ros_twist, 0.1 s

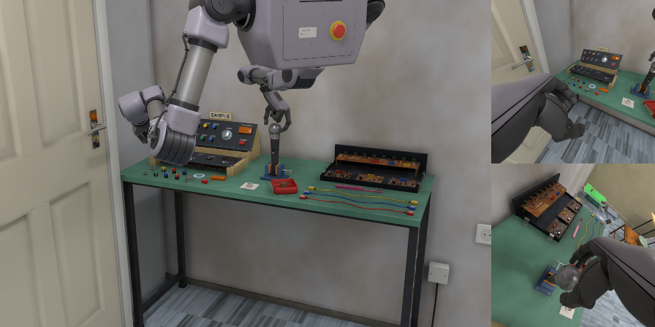R 574 -259 221, 21 15 -97, -78 -56 -26, 59, tips 13 10 124, 24 84 125, 5 83 126, -12 42 58, -27 39 54. L 426 241 258, 0 -55 -83, -100 2 -2, 40, tips 15 -19 124, 23 -74 125, 5 -74 125, -11 -40 66, -27 -37 59. Base. Camera -1214 776 744, 85 -43 -31, -45 -89 -1

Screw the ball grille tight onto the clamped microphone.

right_twist: {linear: {x: -0.006, y: -0.008, z: 0.087}, angular: {x: -0.02, y: 0.02, z: 0.76}}
right_gripper: {position: 0.072}
right_thumb: {thumb_x: 0.000, thumb_y: 0.000, thumb_z: 0.000}
right_index: {index_x: 0.000, index_y: 0.000, index_z: 0.000}
right_middle: {middle_x: 0.000, middle_y: 0.000, middle_z: 0.000}
right_ring: {ring_x: 0.001, ring_y: -0.007, ring_z: 0.028}
right_little: {little_x: 0.001, little_y: -0.004, little_z: 0.015}
left_twist: {linear: {x: 0.000, y: 0.000, z: 0.000}, angular: {x: 0.00, y: 0.00, z: 0.00}}
left_gripper: {position: 0.040}
left_thumb: {thumb_x: 0.000, thumb_y: 0.000, thumb_z: 0.000}
left_index: {index_x: 0.000, index_y: 0.000, index_z: 0.000}
left_middle: {middle_x: 0.000, middle_y: 0.000, middle_z: 0.000}
left_ring: {ring_x: 0.000, ring_y: 0.000, ring_z: 0.000}
left_little: {little_x: 0.000, little_y: 0.000, little_z: 0.000}
cmd_vel: {linear: {x: 0.000, y: 0.000}, angular: {z: 0.00}}
